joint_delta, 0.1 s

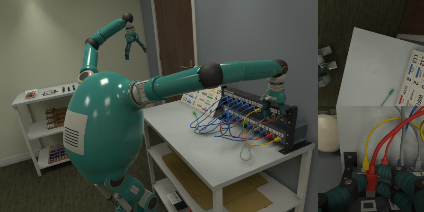R joints 102 118 -97 70 116 -78 -94, 357 -699 962, 12 3 -99, 40 91 8, 7, tips 0 -12 145, 12 13 147, -12 12 146. L joints 147 71 -80 91 -64 111 40, 457 206 1234, 18 5 -98, 95 -27 15, 126, tips 0 75 145, 12 -74 147, -12 -74 147. Torso joints 422. Base. Camera -629 -912 1413, 70 62 -35, 63 -77 -11

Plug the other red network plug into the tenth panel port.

R499492500490499500496493t500523488i500481491m500481492 L500500500501500500500500 B500500500
